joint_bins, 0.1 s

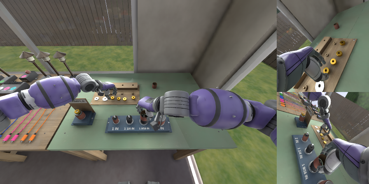R joints 81 46 -81 135 37 -70 50, 376 -31 109, 0 0 -100, 77 64 1, 36, tips 15 22 124, 24 73 125, 7 73 125, -11 44 55. L joints 84 51 -82 93 60 -41 19, 556 181 41, 0 0 -100, -87 50 0, 32, tips 15 -23 125, 24 -70 125, 6 -70 125, -10 -40 66. Torso joints 463. Base. Head 0 48. Camera 150 0 528, 67 0 -74, 0 -100 0

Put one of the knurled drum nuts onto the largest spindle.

127 128 128 128 127 129 128 56 128 128 128 128 128 128 128 128 128 128 128 128 127 127 128 127 128 129 128 86 128 128 128 128 128 128 128 128 128 128 128 128 128 128 128 128 128 128
